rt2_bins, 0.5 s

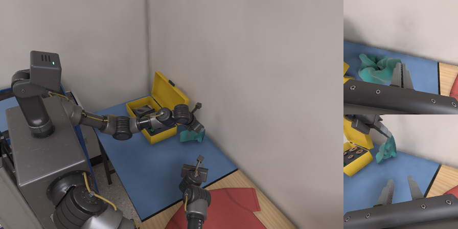R 603 -115 125, 65 58 -50, 69 -73 5, 35. L 744 51 159, 64 -1 -76, -1 -100 0, 1. Base. Camera 88 -672 1072, 41 64 -65, 85 -52 3

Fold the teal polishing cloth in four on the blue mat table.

0 128 128 128 128 128 128 174 128 128 165 128 128 128 255 128 128 128
